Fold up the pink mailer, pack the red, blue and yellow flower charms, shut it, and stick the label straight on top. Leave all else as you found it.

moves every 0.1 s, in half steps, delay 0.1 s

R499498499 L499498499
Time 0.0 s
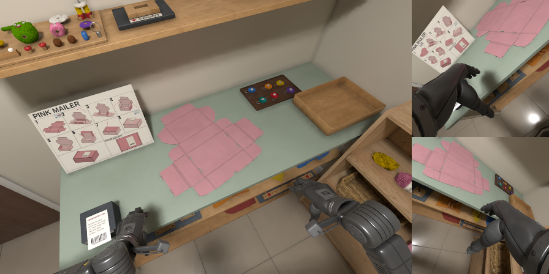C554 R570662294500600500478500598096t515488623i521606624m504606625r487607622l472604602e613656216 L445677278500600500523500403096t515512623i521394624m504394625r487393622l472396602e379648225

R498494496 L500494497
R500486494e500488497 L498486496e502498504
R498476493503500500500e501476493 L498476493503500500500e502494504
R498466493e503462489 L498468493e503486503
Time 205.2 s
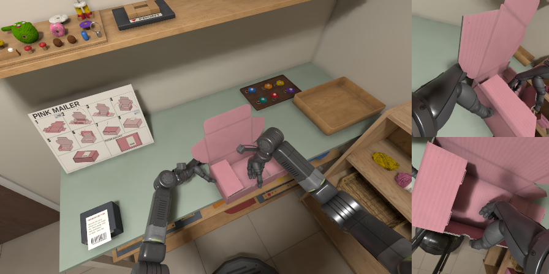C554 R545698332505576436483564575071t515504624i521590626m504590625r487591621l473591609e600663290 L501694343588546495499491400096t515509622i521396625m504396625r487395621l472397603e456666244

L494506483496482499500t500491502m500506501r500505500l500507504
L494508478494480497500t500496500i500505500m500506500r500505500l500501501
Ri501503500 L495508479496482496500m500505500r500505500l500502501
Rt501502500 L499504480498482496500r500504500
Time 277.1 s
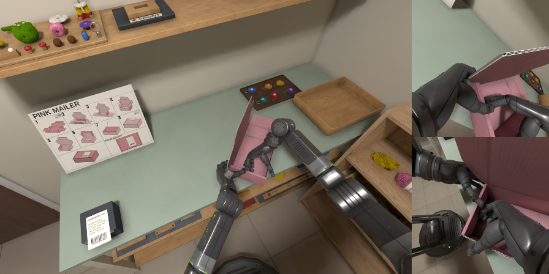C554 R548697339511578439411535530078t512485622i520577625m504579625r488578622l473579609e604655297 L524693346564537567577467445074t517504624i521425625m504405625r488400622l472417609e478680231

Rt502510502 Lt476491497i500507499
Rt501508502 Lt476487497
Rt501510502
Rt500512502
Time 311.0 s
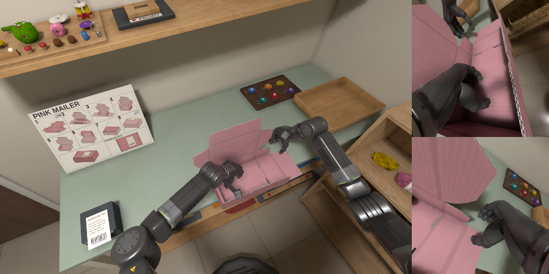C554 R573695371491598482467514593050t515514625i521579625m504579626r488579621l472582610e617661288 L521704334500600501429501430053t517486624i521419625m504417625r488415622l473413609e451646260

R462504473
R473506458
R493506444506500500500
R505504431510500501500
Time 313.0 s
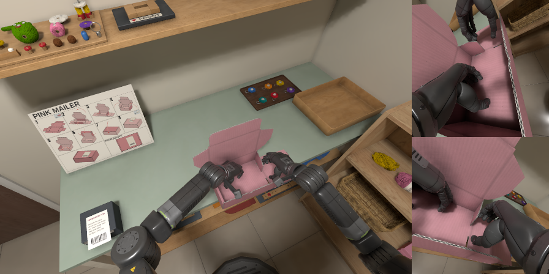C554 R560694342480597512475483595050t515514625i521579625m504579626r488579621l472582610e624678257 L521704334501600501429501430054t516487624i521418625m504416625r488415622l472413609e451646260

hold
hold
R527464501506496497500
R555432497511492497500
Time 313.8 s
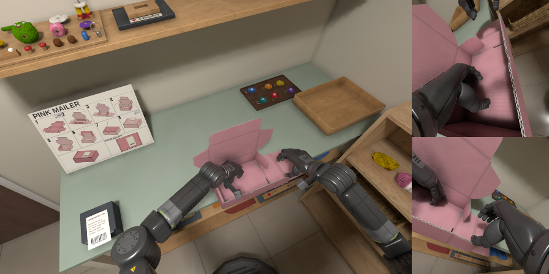C554 R573683338483596521467474591050t515514625i521579625m504579626r488579621l472582610e639673253 L521704334501600501429501430054t516487624i521418625m504417625r488415622l473413609e451646260

R509544479513488493500
R494564503501494496500
R481558534
R470536555
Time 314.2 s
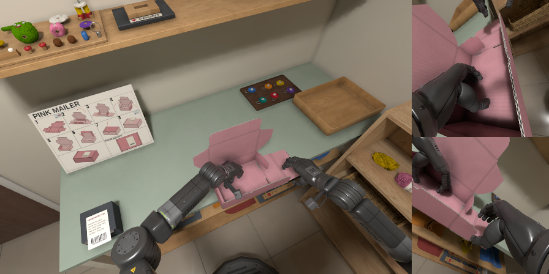C554 R577690333485595528457468585050t515514625i521579625m504579626r488579621l472582610e645671243 L521704334500600501429501430054t516487624i521418625m504416625r488415622l472413609e451646260

R458510559510502504500
R448494552519502509500
R434488534517500508500
R426486518t501502500
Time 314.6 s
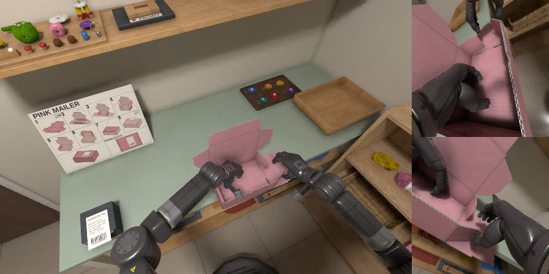C554 R569694344483593533459462583052t514513625i521579625m504579626r488579621l472582610e636675249 L521704334501600501429501430054t516487624i521418625m504416625r488415622l472413609e451646260

R424486505493500496500
R429490496477500489500t502503500
R434494479470500485500
R441498466471500487500
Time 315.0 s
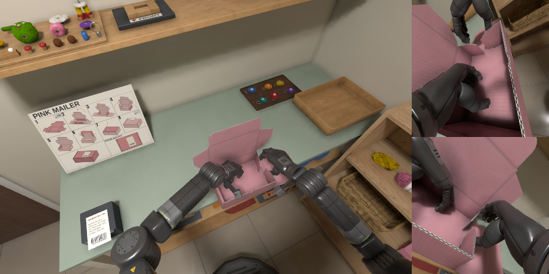C554 R555692346485594530458466584051t514514624i521579625m504579626r488579621l472582610e623679256 L521704334501600501429501430055t516487624i521418625m504416625r488415622l472413609e451646260

R464498468
R491500483499500499500
R524502509516500507500t502500500
R555498530527500512500
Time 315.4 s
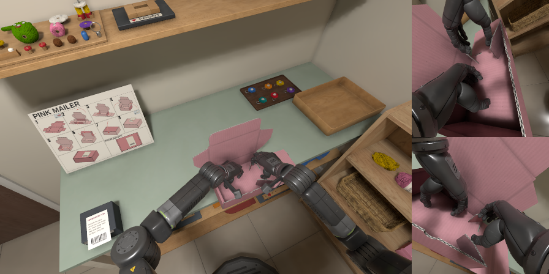C554 R548692341489597520457477587048t515516625i521579625m504579626r488579621l472582610e618680259 L521704334501600501429501430055t516487624i521418625m504416625r488415622l472413609e452646260

R576484533526500513500t501499500
R584468525519500509500
R584444510511500505500t499499500
R576432498
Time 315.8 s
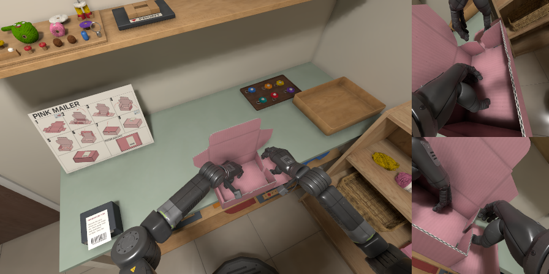C554 R561689347483592534459462583049t516515625i521579625m504579626r488579621l472582610e629677254 L521704334501600501429501430055t516487624i521418625m504416625r488415622l472413609e451646260

R547450494t499499500
hold
hold
hold
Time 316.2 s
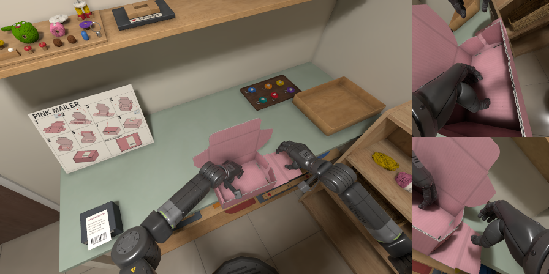C554 R572680346481591536459459582050t516515624i521579625m504579626r488579621l472582610e639672254 L521704334500600501429501430055t516487624i521418625m504417625r488415622l472413609e451646260

R497498500
hold
Re476516491
Re448534479
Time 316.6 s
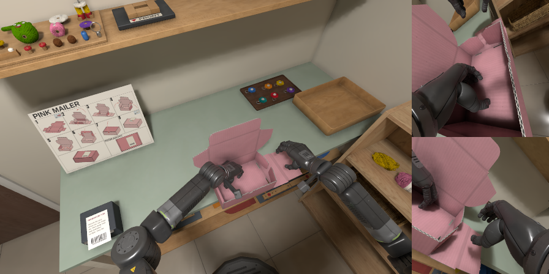C554 R571680347482591536459459582050t516515624i521579625m504579626r488579621l472582610e639672254 L521704334500600501429501430055t516487624i521418625m504416625r488415622l472413609e451646260

R499500499e429544474
Re423540474
Re417536477
Re416530481
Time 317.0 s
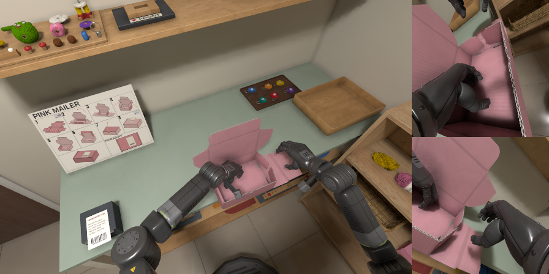C554 R571680347481591536459459582050t515515624i521579625m504579626r488579621l472582610e623681248 L521704334501600501429501430055t516487624i521418625m504416625r488415622l472413609e452646260

R497500500e412526483
Re412520485
R499500499e415514488
Re443508493
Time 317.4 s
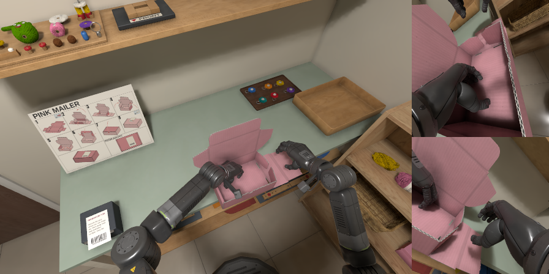C554 R571680347482591536459459582050t515515624i521579625m504579626r488579621l472582610e609685246 L521704334501600501429501430055t516487624i521418625m504416625r488415622l472413609e452646260

hold
hold
R504500496501498501500
R526504472510492507500e571496457
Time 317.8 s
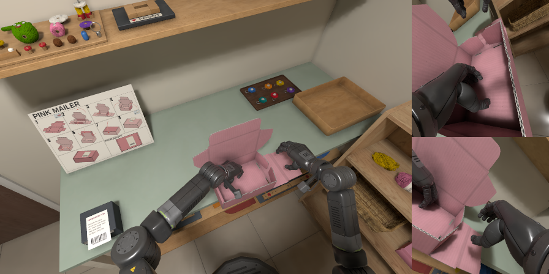C554 R571680346482591536459459582050t515515624i521579625m504579626r488579621l472582610e602686245 L521704334501600501429501430055t516487624i521418625m504416625r488415622l472413609e452646260

R551512443520482511500e615490413
R562520429526476516500
R558526433527476518500
R549530445526478516500
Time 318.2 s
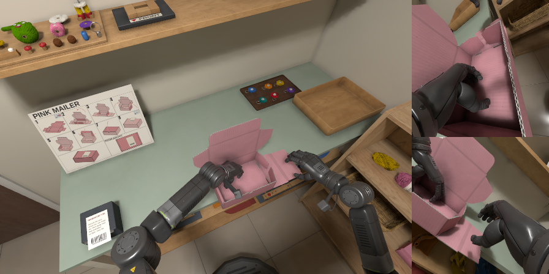C554 R580683336469584545453445569050t515514624i521579625m504579626r488579621l472582610e620684231 L521704334500600501429501430055t516487624i521418625m504416625r488415622l472413609e452646260

R541536454524480515500e577454433
R536542462522480515500e534472450
R532548467524480515500
R526552470526478516500
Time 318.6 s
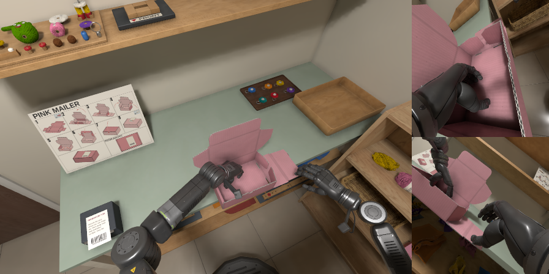C554 R588690327454572552451430552050t515514624i521579625m504579626r488579621l472582610e635676216 L521704334500600501429501430055t516487624i521418625m504416625r488415622l472413609e452646260

R521556475529476516500
R514560485527478515500
R507568493526480516500
R497576497522482515500
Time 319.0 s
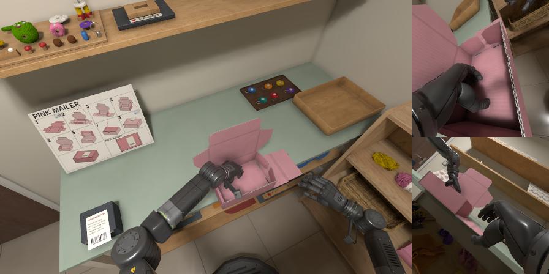C554 R592702322439555556453417530050t515514624i521579625m504579626r488579621l472582610e625680215 L521704334500600501429501430055t516487624i521418625m504416625r488415622l472413609e452646260

R492586500516488512500
R486590506510492510500
R482592510510496510500
R477576522512500511500
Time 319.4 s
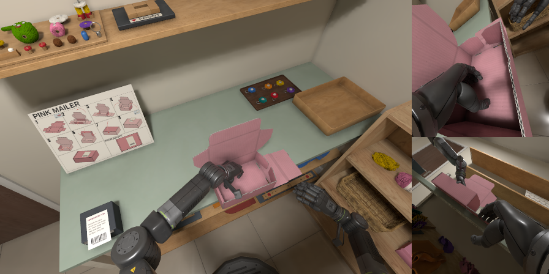C554 R591719323430542557459410516050t515514624i521579625m504579626r488579621l472582610e619684228 L521704334500600501429501430055t516487624i521418625m504416625r488415622l472413609e452646260

R473554535510504512500
R472528545509504511500
R473506549507502507500
R481482540504498504500
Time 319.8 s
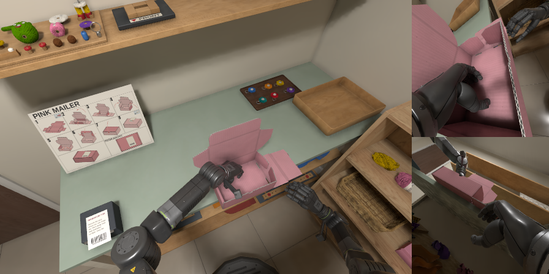C554 R585727332427530562468406509050t515514624i521579625m504579626r488579621l472582610e613683252 L521704334501600501429501430055t516487624i521418625m504416625r488415622l472413609e452646260

R492454526503494500500
R500436514498492496500e514510456
R500430508497490494500
R498432514494486489500
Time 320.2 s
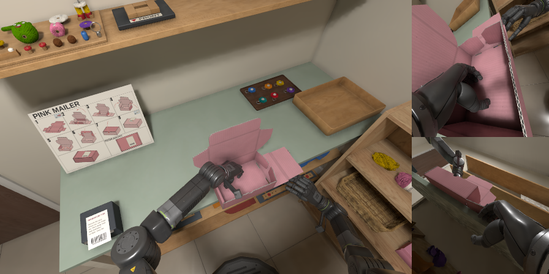C554 R584719335425531559467406507049t515514624i521579625m504578626r488579621l472582610e613683250 L521704334501600501429501430055t516487624i521418625m504417625r488415622l472413609e452646260

R496440521488484481500m500502500
R492446523482482472500m500504500 L496510496499502501500
R489450517481482471500m500506500
R482454510484480471500m500508501
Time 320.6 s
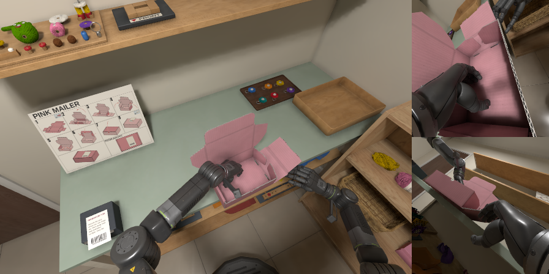C554 R584708339425547546452413511047t515514625i521579625m504573624r488579621l472582610e620683246 L521704335501600502429502430058t515489624i520417625m504416625r488415622l472413609e451646260

R473458505484480471500m500511501 Li501499501
R463460504485478469500m500513501 Li502498501
R460468501484480468500m500510501
R463472501485480469500 Lt501501501
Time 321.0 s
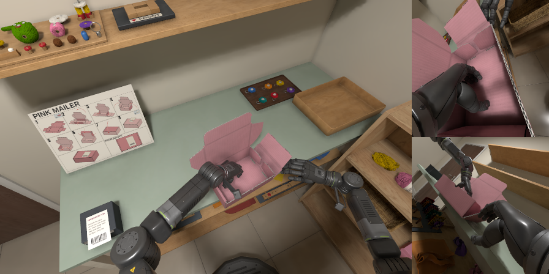C554 R579701339431566530434426513051t515514625i521579625m504581625r488579621l472582610e629679248 L521704334500600501429501430059t514490624i521416625m504416625r488415622l472413609e451646260

R468476502486480471500 Lt501501501m500499500
R476474508488476478500m500501500 Lt502501501i501499500
R485468513488468486500m500499500
R491464516489464495500i500504500m500496500
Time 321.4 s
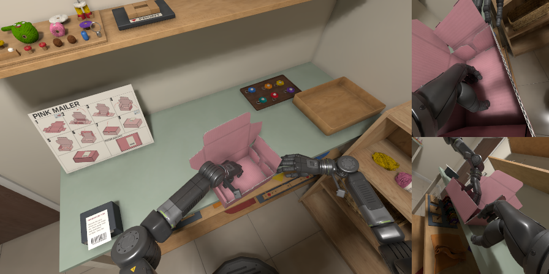C554 R574696339441580513420440507052t515514625i521576625m504585626r488579621l472582610e634673258 L521704334500600501428500430059t514490624i521416625m504416625r488415622l472413609e452646260

R493460516490462499500m500495500 Li500499500
R489458514494462500500i500504500
R482456513497460503500i500504500 Lt503501500
R472460512500462503500
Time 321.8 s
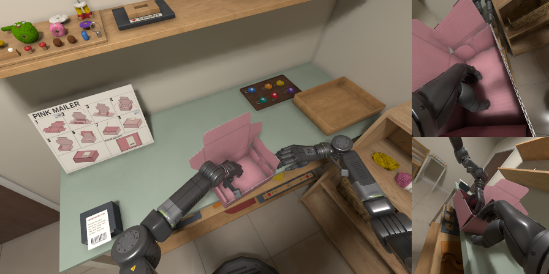C554 R573689342441581492420441489050t515514625i521578625m504580626r488579621l472582610e631666275 L521704335500600501428500430060t514491624i521416625m504415625r488415622l472413609e452645260

R462462511500466503500
R456468505499476501500
R450474500499488501500 Li500498500
R458482498499498501500i501503501
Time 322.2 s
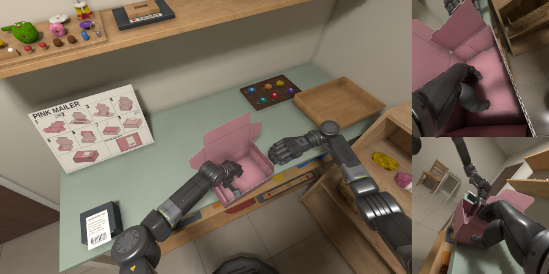C554 R565682344443579479425439474050t515514625i521579625m504580626r488579621l472582610e623659288 L521704335500600501428500430060t514491624i521416625m504416625r488415622l472413609e452645260

R476490496 Lm500500501
R491496497 Lt503501501
Lt504501501
hold
R497500500501498501500 Li500501500
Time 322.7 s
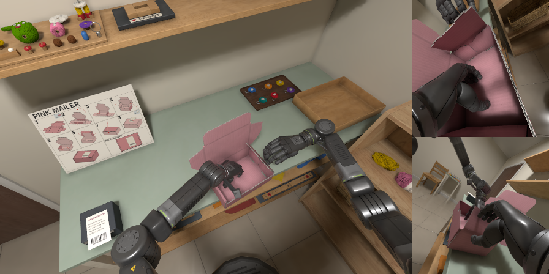C554 R561680344442579479425439474050t515514625i521579626m504580626r488579621l472582610e620659289 L521704335500600501428500430061t514491625i521415625m504416625r488415622l472413609e452645260

R492500514501486501500
R484502529500474500500
R474508528497474506500i499502500
R468518511492484514500 Lt504500499
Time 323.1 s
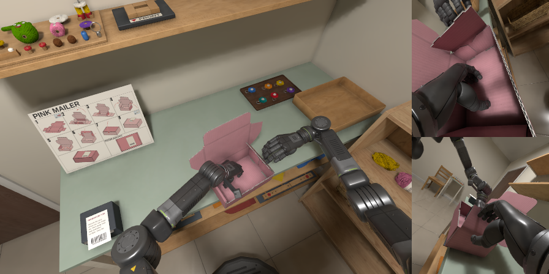C554 R560681347443578474429438467051t515514625i522581626m504580626r488579621l472582610e614654296 L521704335500600501428500430060t515491625i521415625m504416625r488415622l472413609e452645260

R466528495492494514500
R467532491496500510500i499500500
R474528492503500497500i499500499
R483520495509500481500i500498499
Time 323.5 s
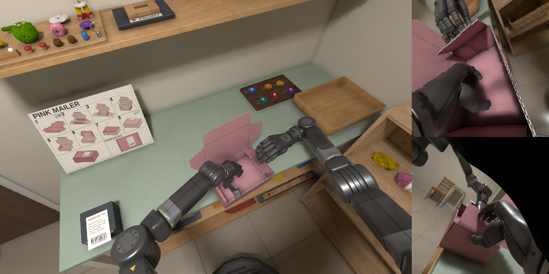C554 R554685347438571466437430466051t515514625i521582626m504580625r488579621l472582610e601644304 L521704335500600501428501430060t516491624i521415625m504416625r488415622l472413609e451646260

R484516496515500473500 Lt501500500
R484524496518502470500m500499500
R484532496519502466500t499501500 Lm500499500
R484532493517500464500m500498500 Lt501499501
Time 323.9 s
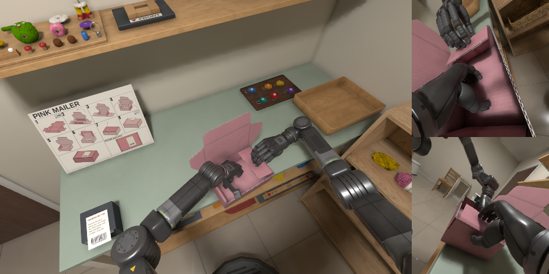C554 R552690347450582473428443460052t515513624i521580625m504580626r488579621l472582610e604650300 L521704335500600501428501430061t516491624i521416625m504416625r488415622l472413609e451646260

R486526492519500466500e521516487
R488522492520500464500t500501500l500502499e524512489 Lt500499501m500499501
R491522492520500464500t500506500i500498501r500495500l500496499e517508491
R493520493519500466500t501509499i500496500l500494500
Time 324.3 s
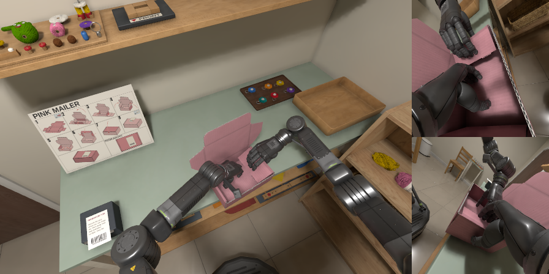C554 R550696347473595485417469455053t515512624i521580625m504580625r488579621l472582609e608653298 L521704335500600501428500430060t516491624i521415625m504415625r488415622l472413609e452646260

R494518497518500470500i500497500
R494512497509500481500t501508499i500497499m500498499r499500500l500497500
Ri500498500m500498500r499500500 Lt499500500
Rt500504500i500499500
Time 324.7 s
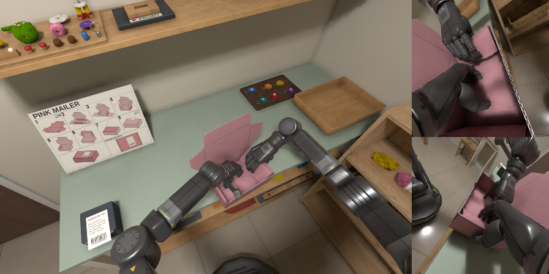C554 R550699347492600496413491452047t515516624i521577625m504578625r488575621l472576609e609653297 L521704335500600501428500430060t516491625i521416625m504416625r488415622l472413609e452645260

Rt500503500i500501500
hold
R500502497t501513499i500496500m500498500r501499500
R501502499501500499500t501515498i500494500m500498499 Lt499500500
R501502499t501517498i500493500m500496499r500498500l500498500
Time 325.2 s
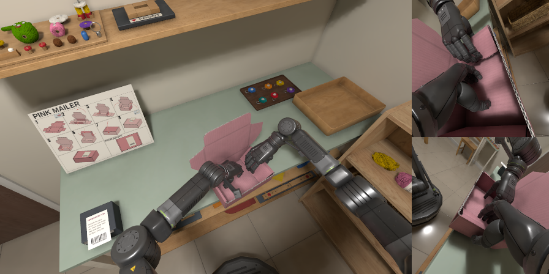C554 R550699347493600496413492452046t515516624i521576625m504577625r487575621l472576609e609653297 L521704335500600501428501430060t516491625i521416625m504416625r488415622l472413609e452645260

R501502499500500497500t501517497i500492499m500494499l500497500
R500502497500500497500t501517497i500491498m500494499r500498500 Lt498499500
R499500499501500499500t502518496i500491498m500494499r500498500l500497500
R499500499501500499500t502518496i500492498m500495499r500498500 Lm501498500
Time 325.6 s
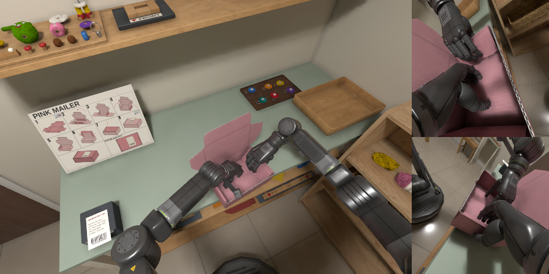C554 R551700348495600497412495452033t515522624i521570624m504571624r488572621l472572609e609653297 L521704335500600501428501430060t516491625i521416625m504416625r488415622l472413609e452646260

R499500499501500499500t502519496i500492499r500498500l500497500
R497498497501500499500t502519496i500492499m500496500r500498500l500497500
R497496497501500499500t501518495i499492498m500496499r500498500
R499498499500500497500t501520495i499490498m500495500r500498500l500497500
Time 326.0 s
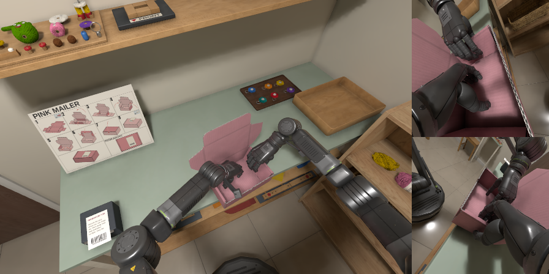C554 R552700348497600498412496452024t516528623i521566624m504568624r487570621l472569609e609653297 L521704334500600501428500430061t514492624i521416625m505416625r488415622l472413609e451646260

R499498499500500497500t502521494i499490498m500495499r500497500l500497500 Lt499497500m500498501
R497496497501500499500t502521493i500490497m500495499l500497500
R499496499t502523492i500487496m500493498r500497499l500497500 Lt500496499
Rt502524491i500487496r500497499
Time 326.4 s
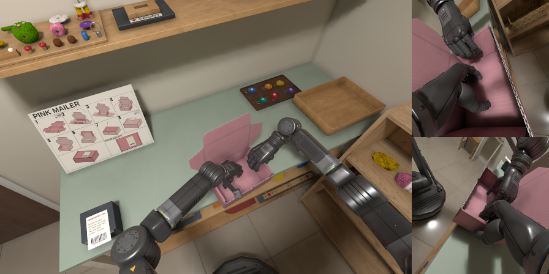C554 R552700348499600499412499452019t515530623i521564624m504565624r487567621l473565609e610653297 L521704334500600501428500430061t514492624i521416625m505416625r488415622l472413609e451646260

R500496500t503525491i500487496m500493498l500498500 Lt500496500
R500496500t503526490i499486496l500498500
R503496500t503528489i499485495m501492497r500498500 Lm499498501
R503496500t503529489i499483495m501490497l500498500 Lm499499501
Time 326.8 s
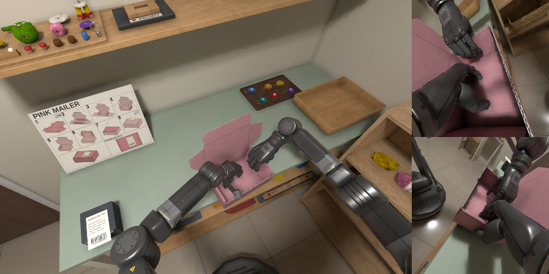C554 R553700349498600499412498452018t515531623i520564625m504565624r487565621l473563609e610653298 L521704334500600501428501430060t514490624i521416625m504415625r488415622l472413609e451646260

R504496501t503529488i500482494
Rt503530487i500481493m500489496r501497499 Lt501498500
R504496501
R504494501
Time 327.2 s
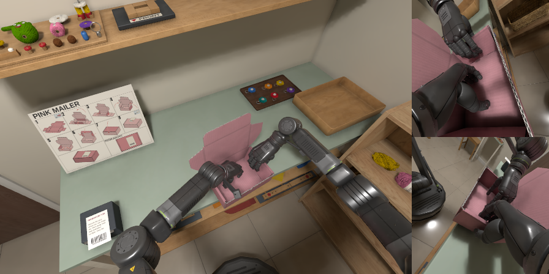C554 R553700349498600499412498452017t515532623i521564625m504565625r488565621l473562609e610652298 L521704334500600501428501430059t514490624i521416625m504415625r488415622l472413609e451646260

R506494503
Rt503529487i499482493m500489496l500498500
Lt501498501
Rt502524490i499486495m500494499l500498500
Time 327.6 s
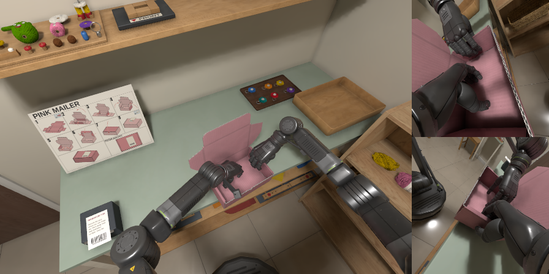C554 R554700349499600499412498453004t516539622i522558623m504559623r488562620l473561609e610652298 L521704334500600501428501431059t514491624i521416625m504416625r488415622l472413609e451646260

Lt502498501
Rt502525489i498485495m501493498l500497500 Lm499497501
Rt503526488i498483494m501491497l501498500
hold
Rt503528487i499483492m500490496l501497499 Lt502499500
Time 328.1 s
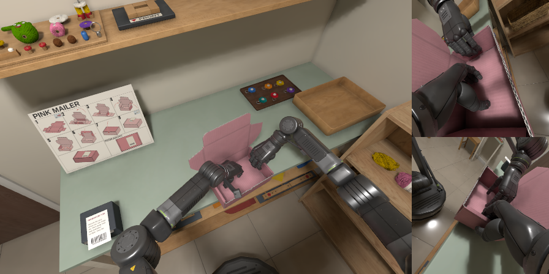C554 R554700349498600499412498452004t515538623i520556624m504557624r488562620l473558609e610652298 L521704334500600501428500431059t514490625i521416625m504416625r488415622l472413609e451645260

hold
Lm500496501
hold
Lt503499500
Lt503500499
hold
R499494499
R499490499
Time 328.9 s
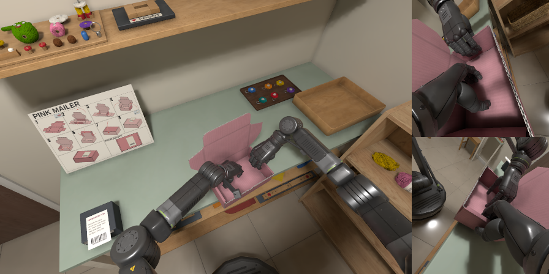C554 R554700349499600499412498452004t515538623i520556624m503557624r488562620l472558609e610652298 L521704335500600501428501430059t516490624i521416625m504416625r488415622l472413609e451646260

hold
Lt501500501m499496501
Lt500500501
Ri500484493l500499500 Lt499500501m499495501
hold
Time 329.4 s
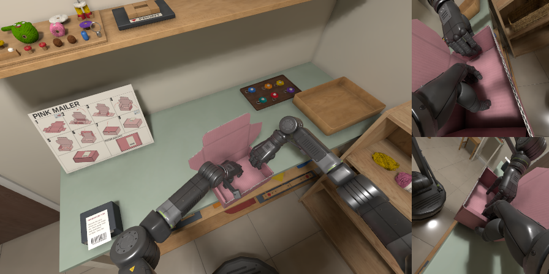C554 R554699349499600499412498452004t515538623i520556624m503557624r488562620l472558609e610652298 L521704335501600502428502430059t517490624i521416625m504416625r488415622l472413609e451646260

R500498497 Li500499500
R500500497t503528487m501490495l500498499 Lt499501500m500495501
R499502499
R499504499 Lt498501500
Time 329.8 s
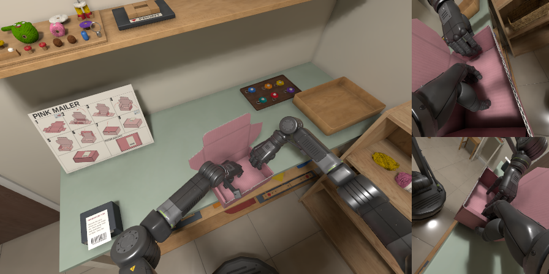C554 R554700349498600499412498452004t515538623i521556624m503557624r488562620l472558609e610652298 L521704334500600501428501430060t516490625i521415625m504415625r488415622l472413609e451646260

R497506497
R497508497 Lt498502500
R499508499 Li500501500
hold
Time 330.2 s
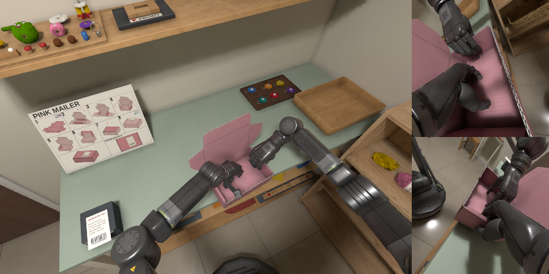C554 R554700349498600499412498452004t515538623i521556624m504557624r488562620l472558609e610652298 L521704334500600501428500430060t516490625i521415625m504415625r488415622l472413609e452646260

Lt498502500
hold
Lt498503499
Rt503532484i499482492m501488494r500499500l501499500 L496500496t499497500i500504500m501503500r500504500l500505500
R500502497t503533483 L496466496t499496500i500505500m500509500r500509500l500506500
R499498499i499481491m501488493 L498428496t500495500i500505500m500511500r500505500l500505500
R499498499r500499500 L497402494t500496500i500505500m500505500r500505500l500505500
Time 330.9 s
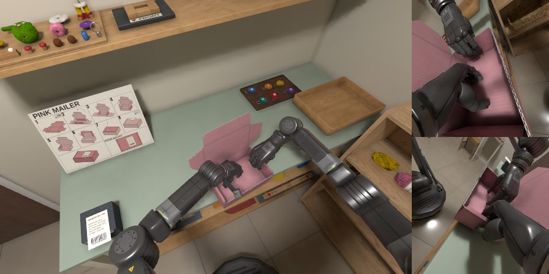C554 R554700349498600499412498452003t515538623i521556624m503557624r488561620l473558609e610652298 L520701334500600501428500430052t515487624i521420625m504420625r488421622l472419609e451645260

R497498500500502500500 L491402486t500496500i500505500m500503500r500503500l500504500
R493498504500504500500 L481414479500502500500t500496500
R488498510 L471428478500508500500t500499500i500501500m500501500
R483498515500506500500 L457458481500514497500t501483497i500509499m500505499e463474484
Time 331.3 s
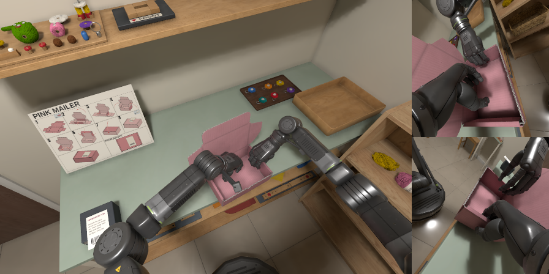C554 R553700350498600499411498454003t514538623i519556624m503557624r488561620l472558609e609652298 L518682332500600501428501431043t515483624i521425625m504425625r488424622l472423609e445638261

R484498517501506499500 L446482490500520497500t500498500i500501500m500501500
R485498516501506499500 L442496500503520497500i500499500
R485498516500506500500 L442498506503518497500
R486498515500506500500 L444500510500516497500
